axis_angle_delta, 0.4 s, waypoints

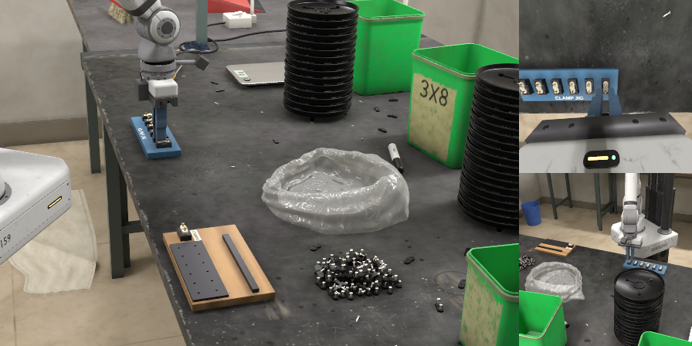R 297 314 807, 0 0 -100, 65 -76 0, 10. Camera 919 -1003 1385, -27 87 -42, 95 31 3

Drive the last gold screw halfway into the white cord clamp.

position: 0.0 0.0 -0.1; gripper: 0.0
